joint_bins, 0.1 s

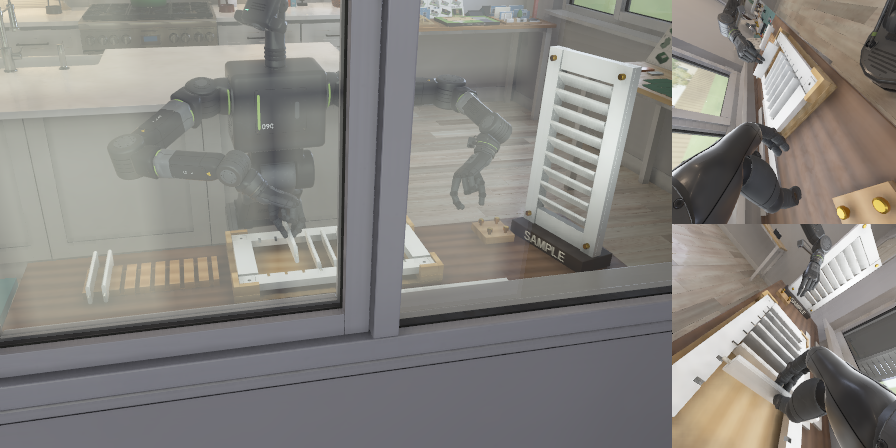R joints 75 44 -76 104 92 -49 -37, 476 -60 888, 21 13 -97, 6 99 14, 5, tips 14 36 124, 23 55 126, 6 56 125, -10 43 56, -22 42 51. L joints 67 84 -67 87 126 -61 -100, 463 459 906, 42 5 -91, -12 99 0, 53, tips 15 -13 124, 24 -81 126, 6 -81 125, -10 -40 66, -22 -39 59. Torso joints 255. Base. Camera 1936 -357 1653, -86 25 -45, 27 96 1

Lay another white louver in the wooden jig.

125 126 127 126 128 131 126 0 128 128 128 128 128 128 128 128 128 128 128 128 128 128 128 128 128 128 128 128 128 128 142 128 128 128 128 128 128 128 128 128 128 128 128 128 128 128 128 128 128 128
